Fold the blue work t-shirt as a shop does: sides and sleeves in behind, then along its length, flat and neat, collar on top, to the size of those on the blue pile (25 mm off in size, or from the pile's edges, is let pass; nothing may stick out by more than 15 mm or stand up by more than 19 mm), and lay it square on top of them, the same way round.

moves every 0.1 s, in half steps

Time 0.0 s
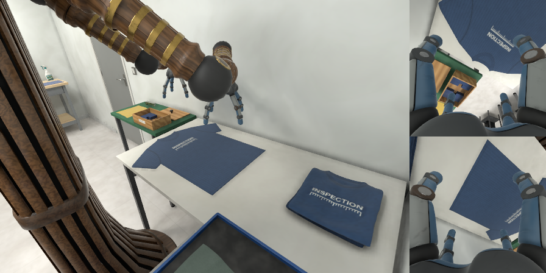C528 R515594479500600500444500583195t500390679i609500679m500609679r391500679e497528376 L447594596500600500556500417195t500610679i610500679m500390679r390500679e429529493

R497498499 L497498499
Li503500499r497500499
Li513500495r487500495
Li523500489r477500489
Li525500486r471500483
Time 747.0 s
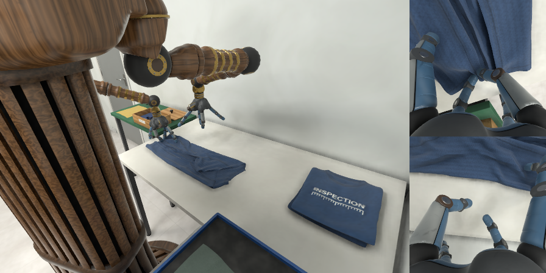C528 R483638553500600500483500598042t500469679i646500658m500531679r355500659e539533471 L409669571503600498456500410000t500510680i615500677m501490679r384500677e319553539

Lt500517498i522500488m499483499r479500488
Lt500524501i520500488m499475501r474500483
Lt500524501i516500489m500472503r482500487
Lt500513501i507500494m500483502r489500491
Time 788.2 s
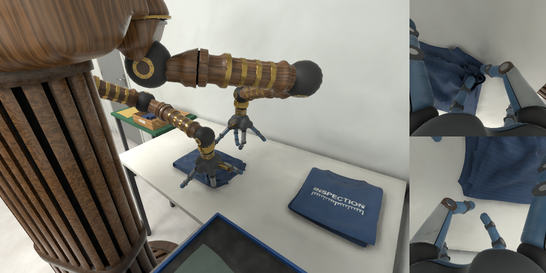C528 R534646494494600494482505598026t500477679i646500657m500523679r354500657e567540404 L494665444504598519516518403026t500523679i646500658m500477679r356500659e415576499

L502498490490500498500r497500497
L501492491
L501484491496500500500
L503476492496500500500
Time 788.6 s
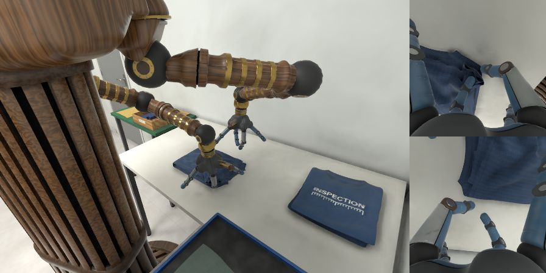C528 R534646493494600494482505598026t500477679i646500657m500523679r354500657e567540404 L495664442505599514516513402026t500523679i646500658m500477679r356500660e414576500

L502474495497500499500
L498474496497500499500
L497476497
L494478500497502499500e499488509
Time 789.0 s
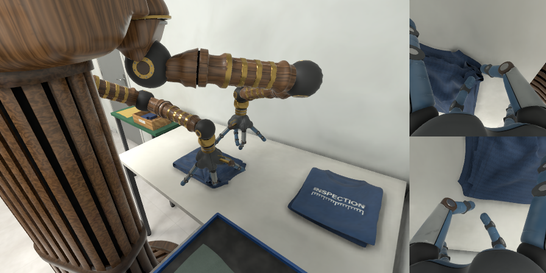C528 R534646493494600494482505598026t500477679i646500657m500523679r354500657e567540404 L495659441505599512516511402026t500523679i646500658m500477679r356500660e414575501

L491480504
L488480507
L483482507497500499500
L480482510497502499500
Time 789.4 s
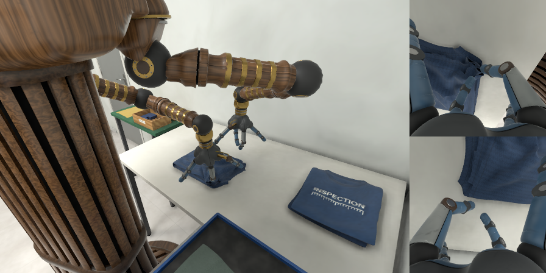C528 R534646493494600494482505598026t500477679i646500657m500523679r354500657e567540404 L493654442506599510516509402026t500523679i646500658m500477679r356500660e411573504

L478482516
L475482519500502500500
L474484520497502499500e478492526
L470484521497502499500
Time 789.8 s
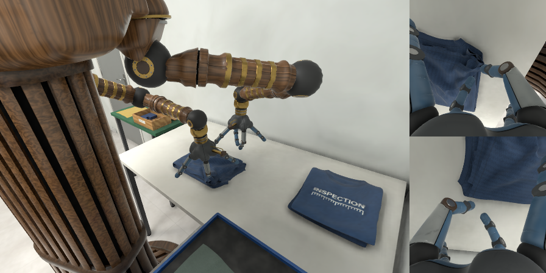C528 R534646493494600494482505598026t500477679i646500657m500523679r354500657e567540404 L488651446508599508514507401026t500523679i646500658m500477679r356500660e406573510

L471484523500502500500
L480490515
hold
hold
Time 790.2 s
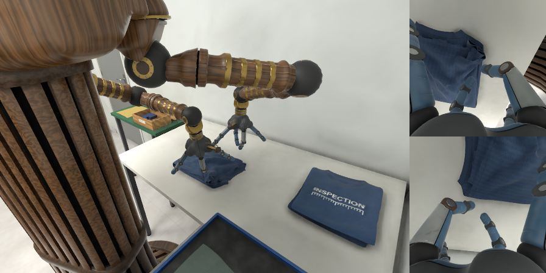C528 R534646494494600494482505598026t500477679i646500657m500523679r354500657e567540404 L484649450508599508513507401026t500523679i646500658m500477679r356500660e402572514

hold
L497502503504500500500
L497506508512500502500
L496510510516500502500
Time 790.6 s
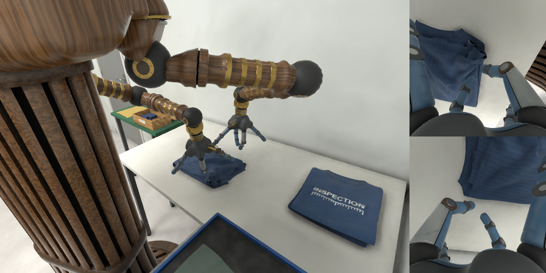C528 R534646493494600494482505598026t500477679i646500657m500523679r354500657e567540404 L485649450507599511513510401026t500523679i646500658m500477679r356500660e404572513

L495512513519500503500
R497498499 L495514513519500503500
L496514512519498503500e528488484
L498516510520498502500
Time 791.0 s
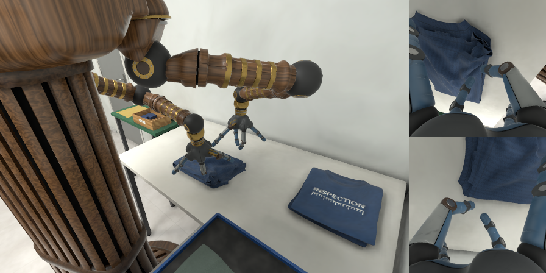C528 R534646494494600494482505598026t500477679i646500657m500523679r354500657e567540404 L484653454505597525513524404026t500523679i646500658m500477679r356500660e409570510

L498518510521498504500
L497520503519500505500
L501520502518500506500
L500520500515500505500
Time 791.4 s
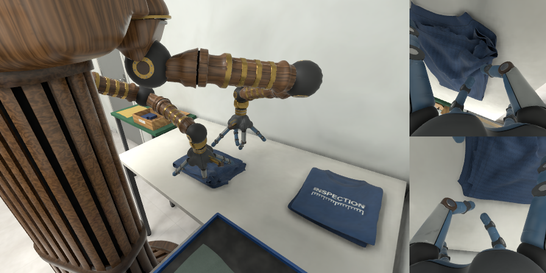C528 R534646494494600494482505598026t500477679i646500657m500523679r354500657e567540404 L484657456501592539512539409026t500523679i646500658m500477679r356500660e415570504

L500520500512500502500
L499520498506500500500e515502483
L497520499
L497518499500500500500
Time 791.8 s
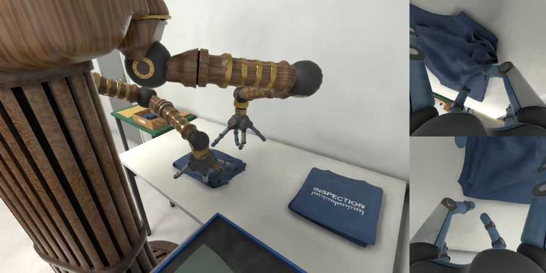C528 R534646494494600494482505598026t500477679i646500657m500523679r354500657e567540404 L484662457500590544512544411026t500523679i646500658m500477679r356500660e418571500

L497516499
L499512498
L498510496
L500506496
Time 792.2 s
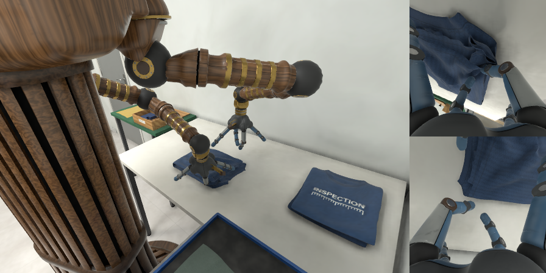C528 R534646494494600494482505598026t500477679i646500657m500523679r354500657e567540404 L485665456499590544512544411026t500522679i646500658m500477679r356500660e417573499

L504502494
L508498492t500501500
L511498491500502500500
L514500492t500502500
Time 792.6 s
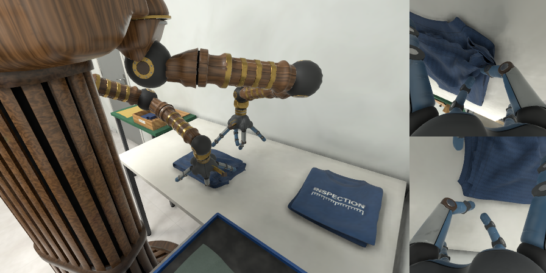C528 R534646494494600494482505598026t500477679i646500657m500523679r354500657e567540404 L487666455500590544511544411025t500522678i646500658m500477679r356500660e419573497

L513500490502502499500
L512498488t500502501e516492487
L513498490499502498500
L513498490
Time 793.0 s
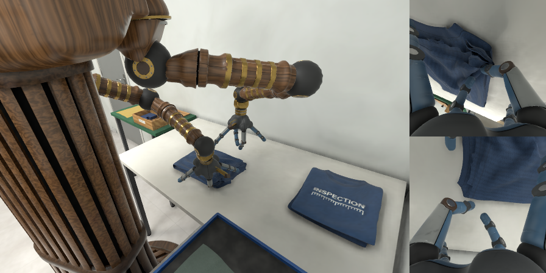C528 R534646493494600494482505598026t500477679i646500657m500523679r354500657e567540404 L490666453500590544510544411026t500523679i646500658m500477679r356500660e422572494

L511498491500502500500
L508498492
L506498493500502500500
L502494495499502498500
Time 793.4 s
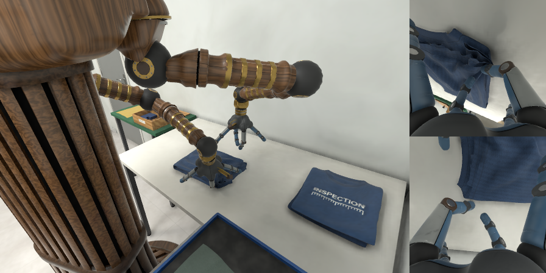C528 R534646494494600494482505598026t500477679i646500657m500523679r354500657e567540404 L493666452501590544509544411026t500523679i646500658m500477679r356500660e423572492

L499490498497500499500
L498486501496500500500
L496480502495500498500t500499500
L496476502493500499500t500499500
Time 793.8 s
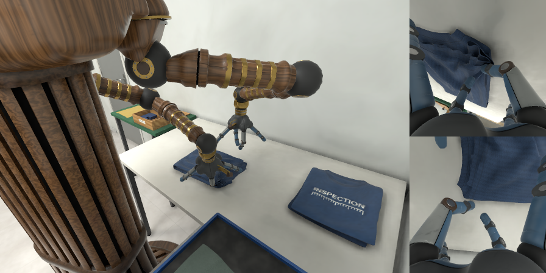C528 R534646494494600494482505598026t500477679i646500657m500523679r354500657e567540404 L493663452502591542509541409027t500523679i646500658m500477679r356500660e422571495

L496472502491500499500e491486521
L493470499488500498500e486486528
L486468497484500498500e477492533
L479468496481502497500
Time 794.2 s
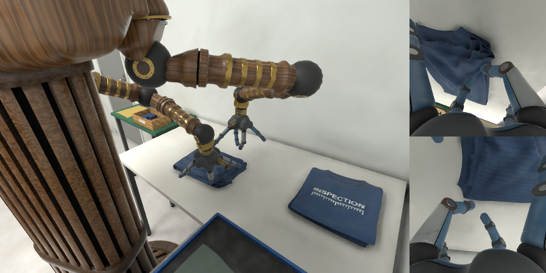C528 R534646494494600494482505598026t500477679i646500657m500523679r354500657e567540404 L492658451503594535509534407026t500523679i646500658m500477679r356500660e418569501

L474466496481502495500
L471468493479500496500
L471470493479500496500
L474474494483500496500
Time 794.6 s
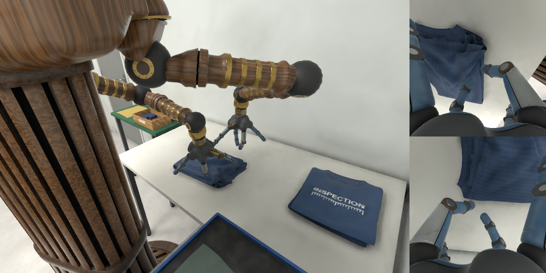C528 R534646494494600494482505598026t500477679i646500657m500523679r354500657e567540404 L486650450507598518509517402026t500523679i646500658m500477679r356500660e408570510

L476480495486500497500e469502524
L485490495
L495496498
hold
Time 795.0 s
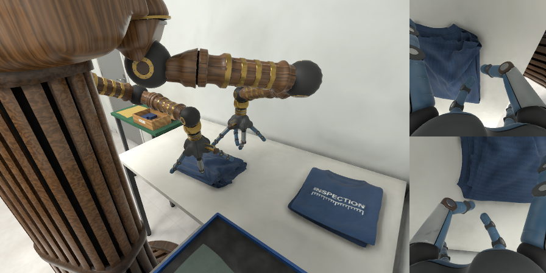C528 R534646494494600494482505598026t500477679i646500657m500523679r354500657e567540404 L483647449508599512509511401026t500523679i646500658m500477679r356500660e404571514

hold
Rt500499500
Rt500487505i495500504m500512504r505500504
Rt500459509i484500512m500541508r516500512
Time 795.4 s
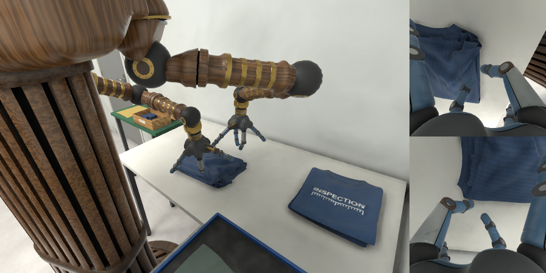C528 R534646494494600494482505598038t500470681i644500659m500528681r356500659e567540404 L483647449508599512509511401026t500523679i646500658m500477679r356500660e404571513

Rt500438506i472500518m500562506r528500518
Rt500429495i469500517m500574496r531500517
Rt500451492m500554492r523500511
Ri488500505
